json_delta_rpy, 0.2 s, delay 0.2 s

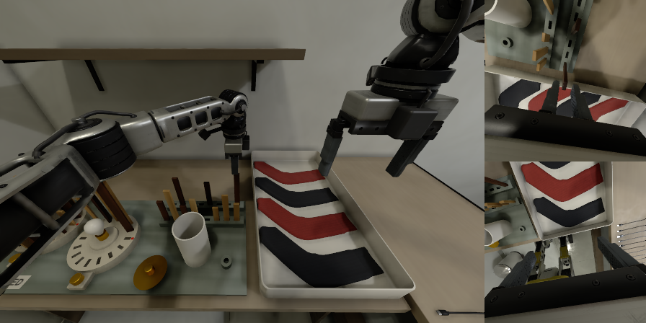R 353 -197 375, 0 0 -100, 0 -100 0, 110. L 551 34 219, 0 0 -100, 100 1 0, 22. Base. Camera 128 2 546, 82 2 -58, 2 -100 0

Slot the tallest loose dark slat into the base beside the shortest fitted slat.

{"left": {"position": {"x": -0.1, "y": 0.4, "z": -12.8}}}
